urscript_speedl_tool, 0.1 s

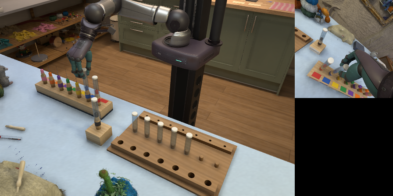R -245 488 834, -1 100 -2, -51 -2 -86, 13, tips 15 30 124, 23 58 125, 7 58 125, -10 43 56, -22 42 51. Base. Camera 666, 1 58 81, 100 -1 0

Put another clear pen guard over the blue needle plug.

speedl(in_tool([0.001, -0.005, 0.042, 0.00, 0.00, 0.00]), a=5)
rq_move(254)
set_thumb([0.000, 0.000, 0.000])
set_index([0.000, 0.000, 0.000])
set_middle([0.000, 0.000, 0.000])
set_ring([0.000, 0.000, 0.000])
set_little([0.000, 0.000, 0.000])
set_base([0.000, 0.000, 0.00])
